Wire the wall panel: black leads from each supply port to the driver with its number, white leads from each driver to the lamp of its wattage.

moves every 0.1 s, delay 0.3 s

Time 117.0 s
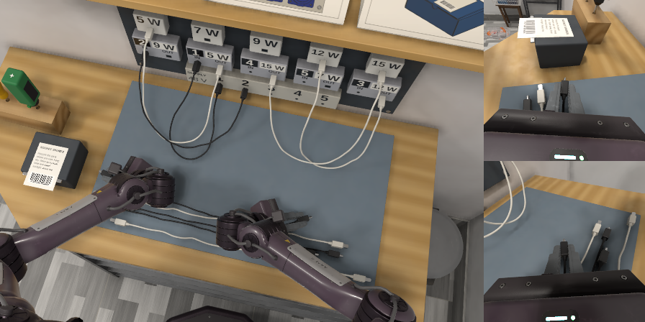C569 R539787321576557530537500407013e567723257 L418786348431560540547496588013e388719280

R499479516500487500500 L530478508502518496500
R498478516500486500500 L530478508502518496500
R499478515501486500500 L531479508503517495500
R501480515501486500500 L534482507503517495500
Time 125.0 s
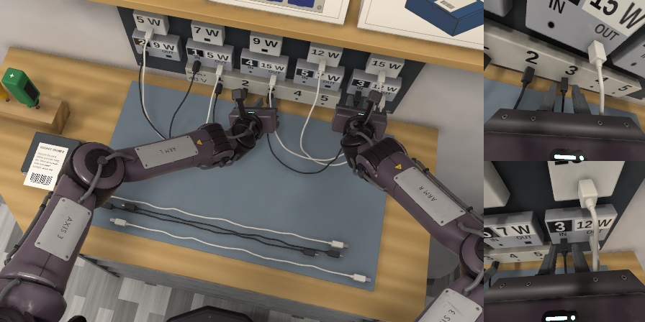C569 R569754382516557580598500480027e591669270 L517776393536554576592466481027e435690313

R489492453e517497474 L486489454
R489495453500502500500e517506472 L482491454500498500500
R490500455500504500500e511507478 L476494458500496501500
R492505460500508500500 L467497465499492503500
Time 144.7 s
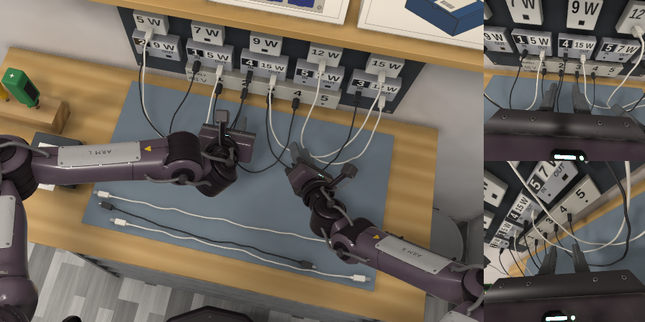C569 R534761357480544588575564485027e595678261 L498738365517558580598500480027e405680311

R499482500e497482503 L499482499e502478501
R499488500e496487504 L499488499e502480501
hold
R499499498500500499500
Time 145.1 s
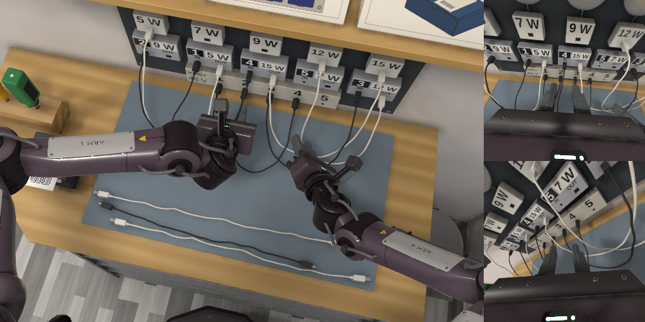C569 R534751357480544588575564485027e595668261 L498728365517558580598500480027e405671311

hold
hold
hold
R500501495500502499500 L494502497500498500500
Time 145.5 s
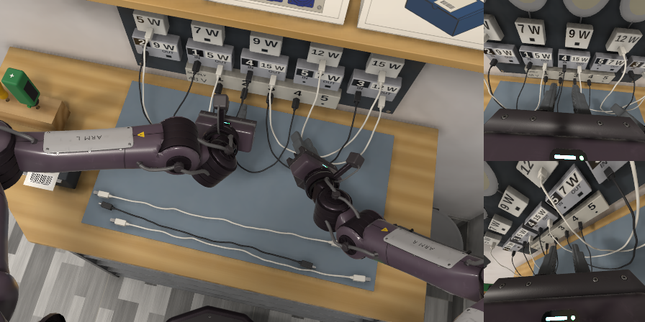C569 R534749357480544588575564485027e594667262 L498726365516558580598500480027e405668312

R501503491499504498500 L487506495500496500500
R501507484497507497500 L476513491501492499500
R502510478495510496500 L467520488501489499500
R502513472494512495500 L460525485500486500500
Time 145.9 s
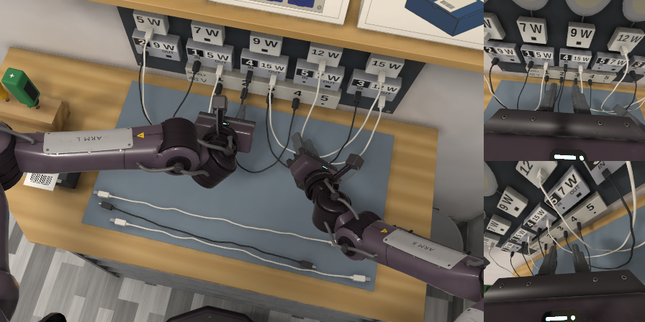C569 R535750355484545588576563482027e594668261 L496728364514558580598500483027e404669311

R503515469494514494500 L456527484500485500500
R504516468494515494500 L454529483500485500500
R504516468493514494500e491512505 L454529484500484500500
R503515468493514494500 L455529484500484500500
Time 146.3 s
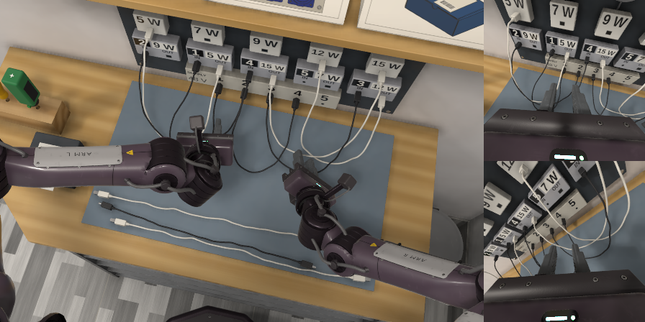C569 R536756344503553585575555463027e594671260 L479739358498557582600499503027e398674307

R504515469493515494500 L455528484500484501500
R504515469493515493500 L457526484500484501500
R504514471494515493500 L459525485500484500500
R504513473493515493500 L461524486500484500500
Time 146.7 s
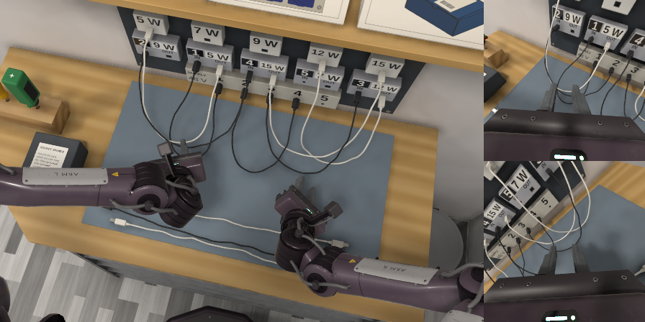C569 R539763330526560575569543442027e590677262 L459752350478558579596500527027e392679301

R504513474493515494500 L463524487500483500500
R504513473493516494500 L464523487500483500500
R504513473493516493535 L464522486500483500535
R503512474493515493500 L464522486500483500500
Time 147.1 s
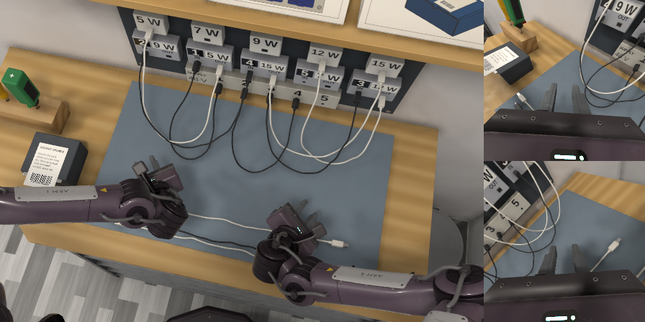C569 R541769318548563561558529424027e584686261 L442763344459558571587500550027e388686294

R502512474493515494500 L465523486500484500500
R502514474493515494500 L469524485500484500500
R501516475493515494500 L475524484500484500500
R499517476494514494500 L483523483500485500500
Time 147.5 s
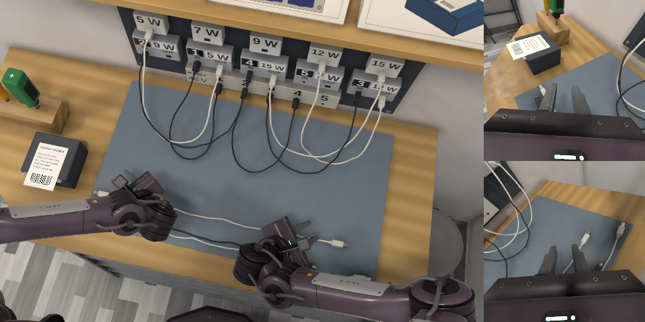C569 R542775307567563540540515409035e577696258 L426773338442558558571500571027e385692286

R497517478495512495500 L489520484500487500500
R497513484496508496500 L495515487500491500500
R498509489497505498500 L498510491500494500500
L500504496
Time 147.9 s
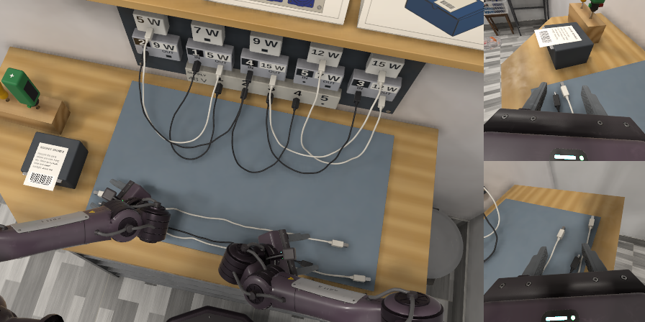C569 R542783297579559518520503402062e567705254 L417784331431558543553500585062e388699279

R501501498500501500500
L501499499
hold
hold
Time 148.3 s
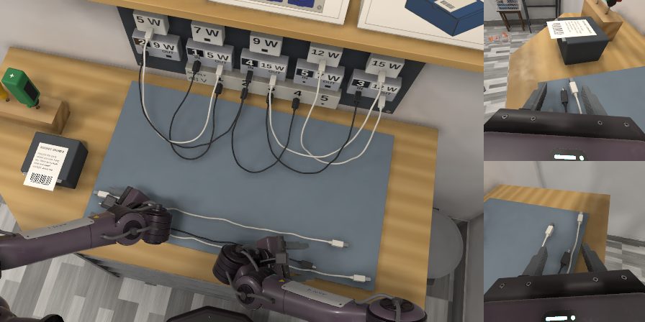C569 R542785294581557513515500401062e564707253 L416787329428558539548500588062e389701278

hold
hold
R501500499 L501499500
L502499500
R501500499
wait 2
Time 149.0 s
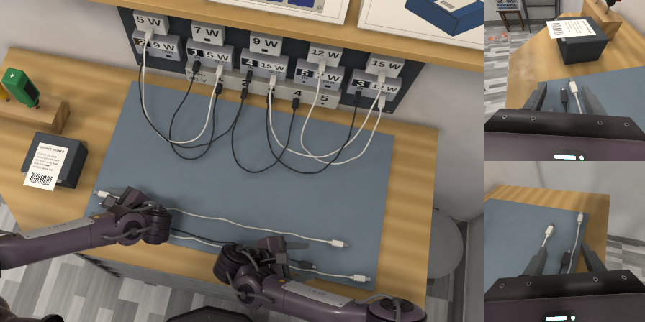C569 R542786294581557513515500401062e564707252 L417787329429558539548500588062e390701278

R501503499500502500470 L500504499501500501467
R501508500500504500500 L501508499
R501512500500506500500 L501512499500501500500
R501514499500506500500 L501514498
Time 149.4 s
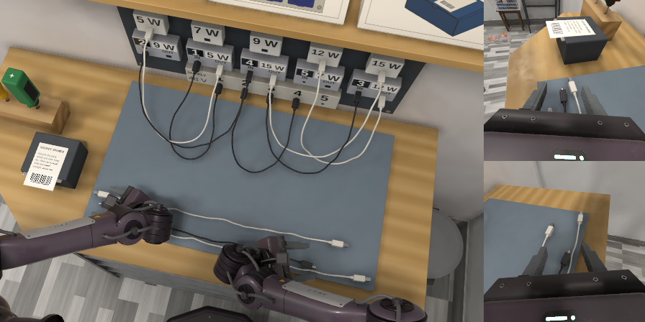C569 R542786294581557512514500401062e564707252 L417788329428557540548500588062e390702279

R500514499500504500500 L501514498
R500512498 L500512499500501500500
R500510498 L501510499
R501507499 L501507499
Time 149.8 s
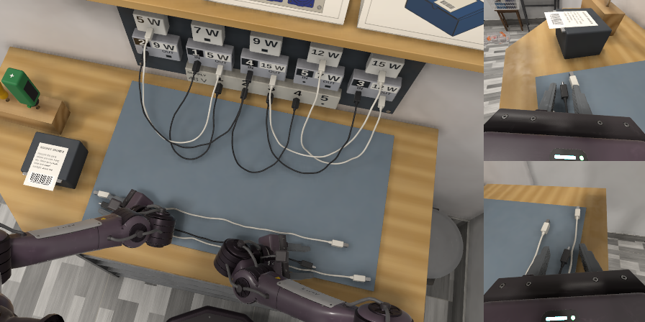C569 R542792294582557505506500400038e558711250 L417794329429557540549500587029e394703279

R500503499
L500502499
hold
R500500500500500500468 L500502499500500499471
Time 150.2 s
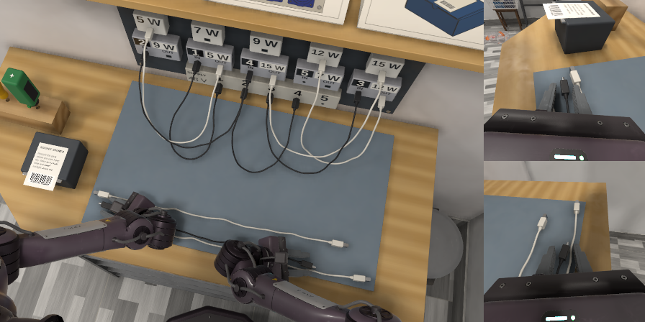C569 R543796294582557505506500400032e556712250 L417797329429557541549500587029e396704280

hold
hold
hold
L500502498
hold
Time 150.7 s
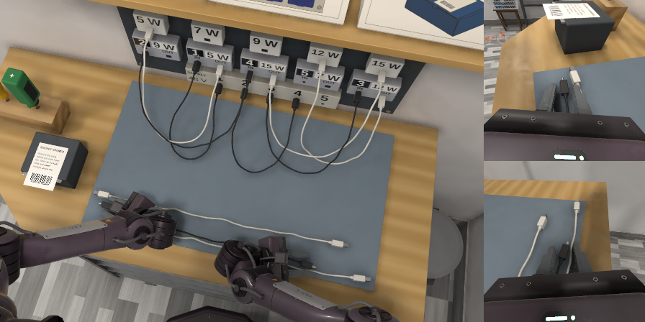C569 R542796294582557505506500400022e555712249 L417797329428557541549500587016e396704280

hold
hold
R500499499500500500510
R500499499500500500507
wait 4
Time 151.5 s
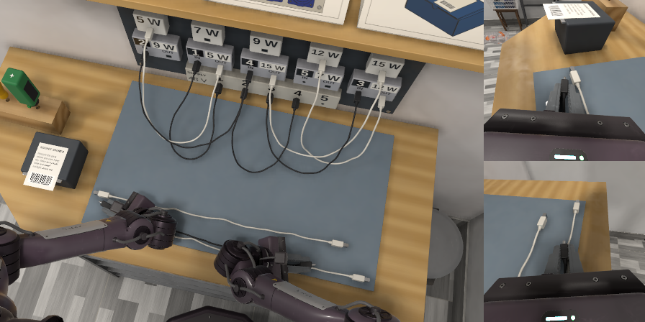C569 R542796294582557505506500400013e555712249 L417797329428557541549500587013e396704280

R500500500501500500480
hold
hold
hold
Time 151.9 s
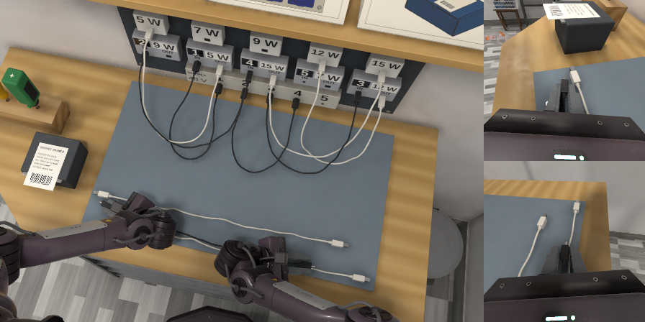C569 R542796294582557505506500400014e555712249 L417797329428557541549500587013e396704280

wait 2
R500496501501499501500 L501499499500501499500
R500493503502498502500 L502494499500503498500
R499487505503495503500 L504486501501505496500
R499483507505493504500 L505479502502507496500
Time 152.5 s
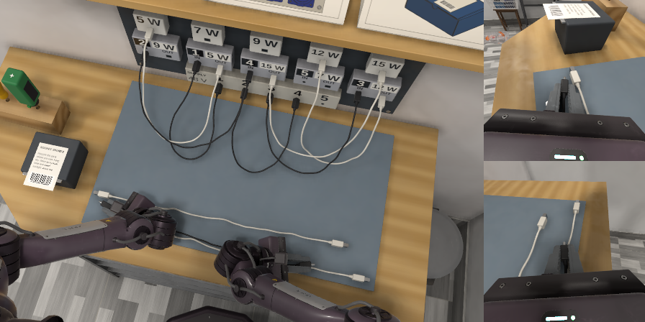C569 R542796294582557505506501400013e555712250 L417797329429557541549500587013e396704280

R499480512507491505500 L510475504503509495500
R498478515508489506500 L516474507503511494500
R497479518509488507500 L523476510503512494500
R497481521509487508500 L528478512503513493500
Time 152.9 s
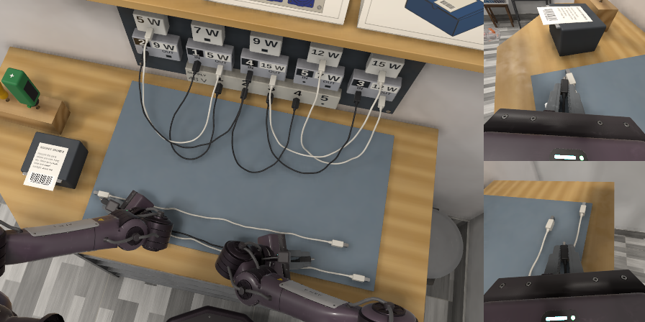C569 R542790298577561516514507401013e565707252 L419790330436560548557495582013e388697283

R497481522509487508500 L530478513503513492500
R497480522510487508500 L531478513503513492500
R496480522510487508500 L531479512504513493500
R496480522510487508500 L531479512504513493500
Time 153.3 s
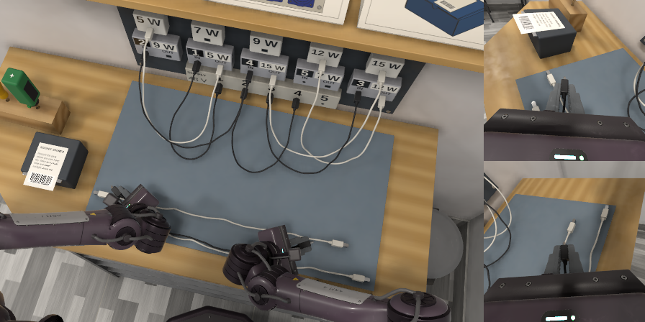C569 R540782305567566535529521407013e573700255 L428781335451563560569486571013e386690288

R496481522510487508500e515480505 L532478512503514492500
R497482522510487508500 L534478512503514492500
R499485523510487507500 L537478511503513493500
R502487524509487507500 L542479510503513493500
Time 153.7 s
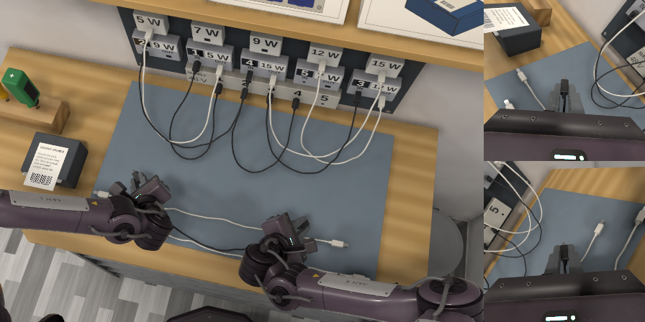C569 R538773316549566557543538418013e582690259 L442772341472563572580474555013e388680298

R505490524509487508500 L547479510503512493500
R507493524509488508500 L551478510504512493500
R508493524509488507500 L552479509504512493500
R508493524509488507500 L552479510503512492500
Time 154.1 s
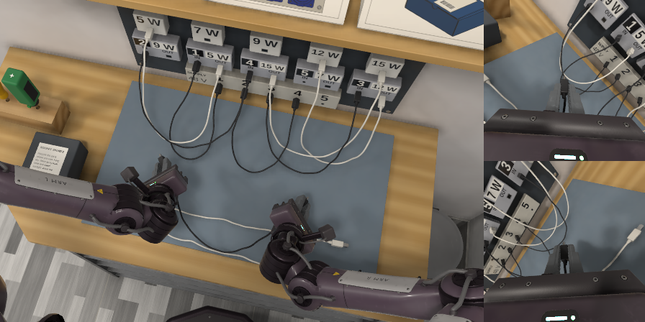C569 R538766328525561575553557437013e590680259 L461761347497562579586461534013e396667308

R507494524509488508500 L551479509503513492500
R507493524509488507500 L551478509503513493500
R507493523509487507500 L551478509503512493500
R507493523509487507500 L551478508503512493500
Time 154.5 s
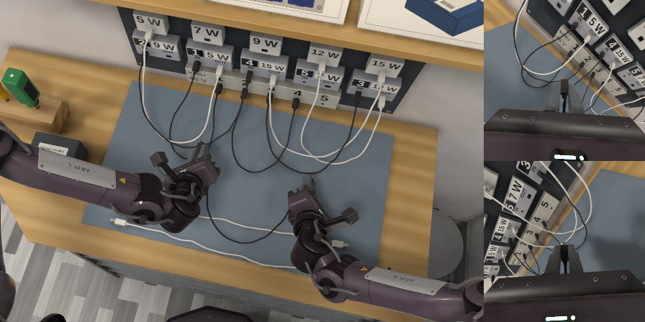C569 R541763339504551586555570456013e594677256 L485752353519556580585450515013e407661314

R507493522508488507500 L550478508503512493500
R506492521508489507500 L546480507503511494500
R504494516507492505500 L536483505502509495500
R502496511505494504500 L525488504502507496500
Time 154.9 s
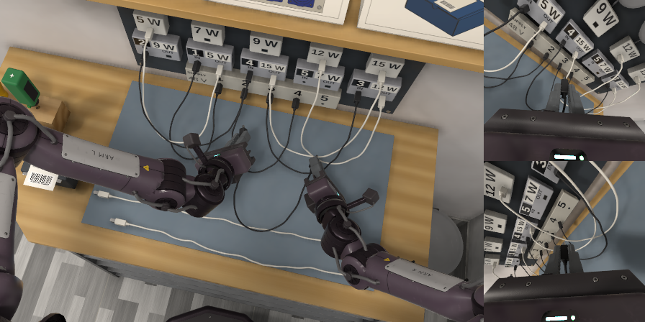C569 R545760350482538590553581476013e594676256 L508742357539549577581441497013e417658316

R500496505502496502500 L513493502501504497500
R499497502e497499506 L504496500
R499498500501500500500
hold
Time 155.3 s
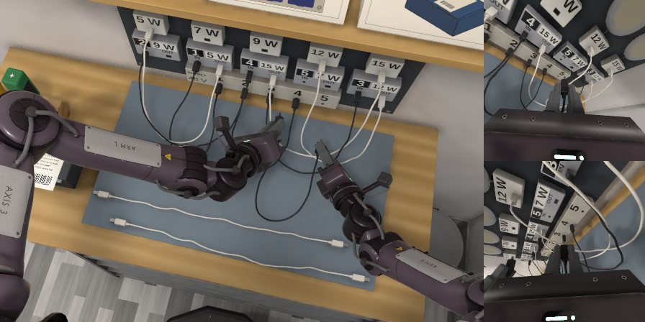C569 R547759357468529590549587490013e593677257 L523736360552544573575436485013e422657317

hold
hold
hold
R498499499
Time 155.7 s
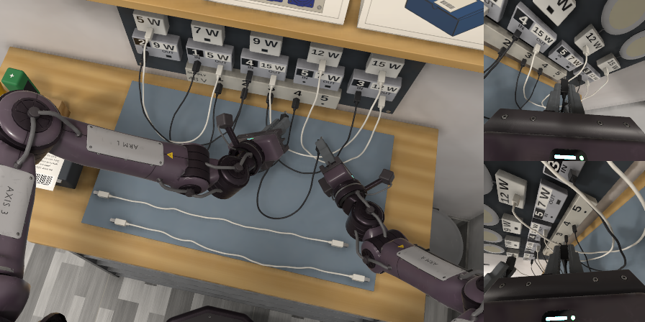C569 R547758358468528590549587491013e592677258 L524736360552544573575435485013e422657317

R497499499 L497500499
R497499499
hold
L498499499
hold
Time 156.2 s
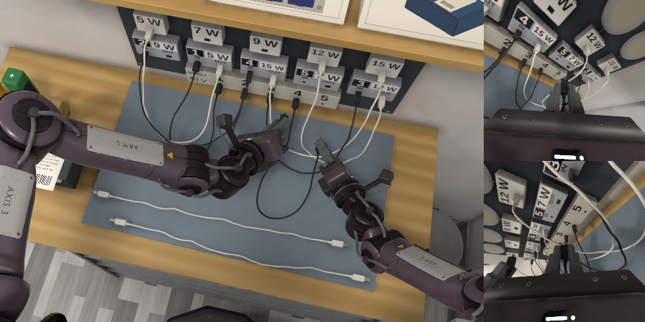C569 R547758358468528590549587491013e592677258 L523736360552544573575435485013e422657317

hold
R499503499e499505502 L499503499e502505500
R499511499e499513502 L499511499e502513500
R498519499e498520502 L498519499e501521500
R499524499e497525502 L498524499e502525499
R499525499e496526501 L499526499e503526499
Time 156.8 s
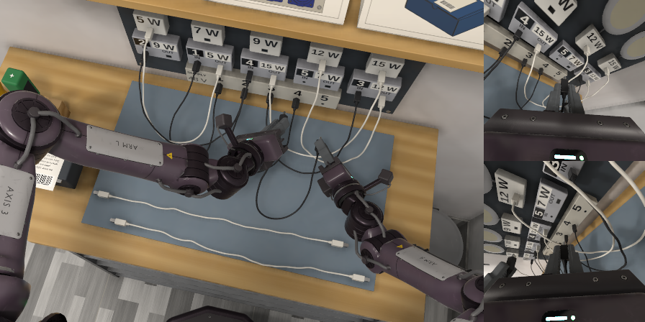C569 R547760358468528590549587491013e592680258 L523738360552544573575435485013e422659317

R499521499e497523501 L499522499e503523499
R499517499e499519501 L499517499e501520500
R498517499e500519502 L499517499e500520500
R499514499e502517501 L498514499e499519500
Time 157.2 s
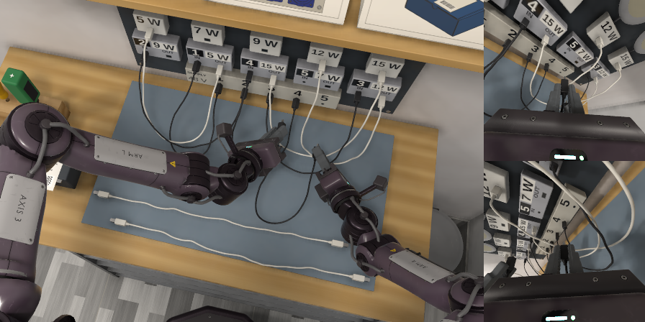C569 R547771357468528590549587490013e591690258 L523749360552544573575436485013e423670317

R500507500e502510500 L498507499e498512500
hold
R498498499 L499499499
hold
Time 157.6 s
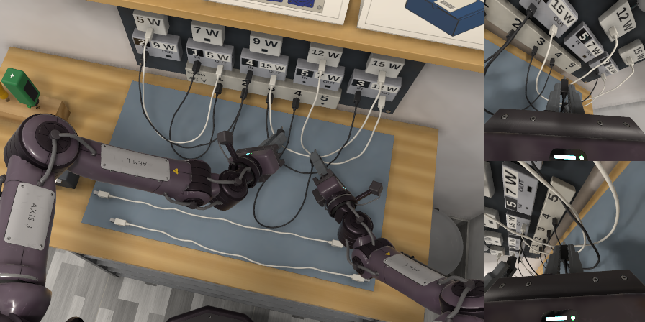C569 R547778358468528590549587491013e592697258 L523756360552544573575435485013e422677317

hold
R500500504 L500500504
R502500511 L502500510
R504500520 L506500519
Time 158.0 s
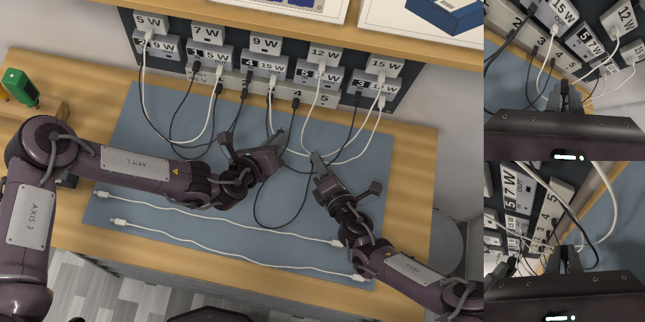C569 R546778357468528590549587491013e592697258 L523756360552544573575435485013e422677317

R505500528499500500500 L509500528
R506500533 L511500533
R507499535 L512499534
R506499531 L513499529500501500500
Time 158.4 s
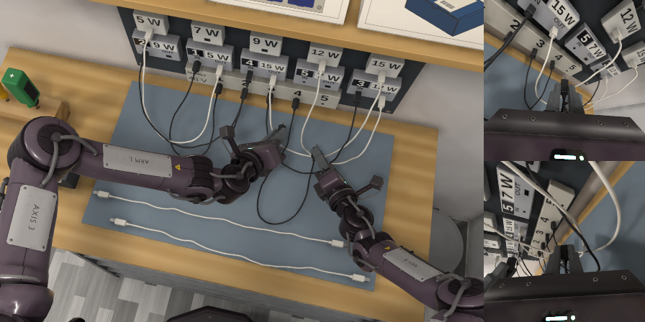C569 R548778364467528590549587491013e589699262 L525756367552544573575435485013e425678317

R505498525 L513498524
R504498519 L512498516
R502498513 L511498510
R501499508 L507499506
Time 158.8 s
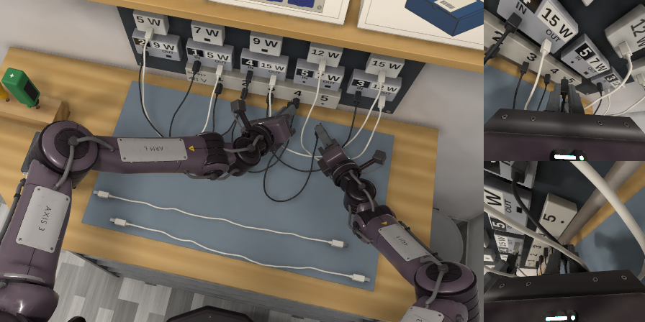C569 R551779380467529590549587490013e581702267 L531757382553544573575436484013e432681316

R500499504 L504499504
hold
R499498499
hold
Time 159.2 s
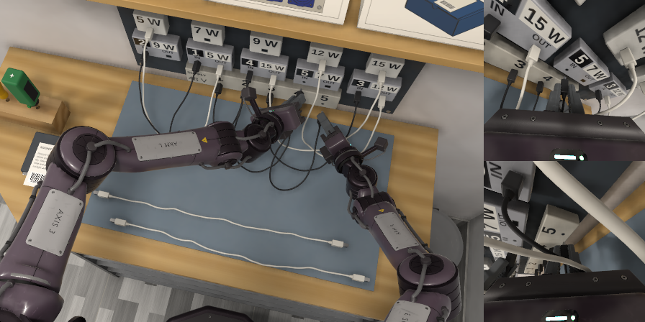C569 R552779385467529590549587490013e577704270 L536757387553544573575436484013e437683315

hold
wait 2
R500497502 L500498502e508499499
R501497504 L500497505
R500497505 L500497505
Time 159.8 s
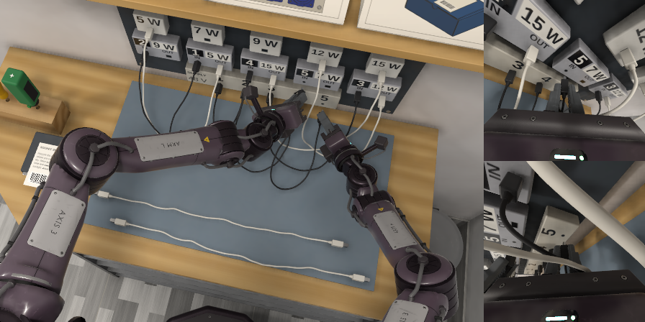C569 R552779386468529590549587490013e577704270 L536757387553544573575436484013e437683315

R499498504 L499499505
R500498504 L500499504
R501498503 L500498504
R500498504 L500499504
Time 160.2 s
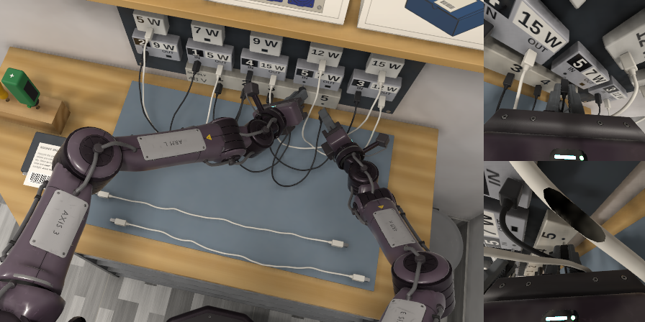C569 R553778388467529590549587490013e575705271 L537756389553544573575436484013e439683315

R499498504 L500499505
R500498503
hold
hold
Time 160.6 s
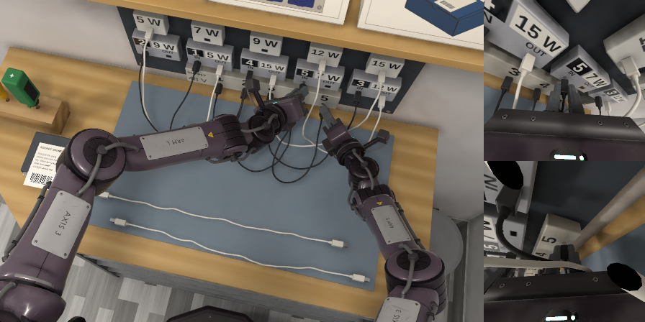C569 R553778390467529590549587490013e573706272 L537756391553544573575436484013e440683314

R500498506 L500499506
R501498509 L501499509
R502498513 L502499511
R503498515 L502499514
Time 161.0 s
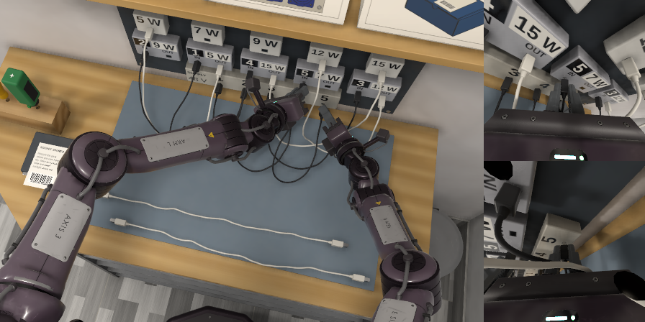C569 R553778390467529590549587490013e571706272 L537756391553544572575436484013e441684314

R503498517 L503499515
R504498518 L503499515
L503499514
R504498517
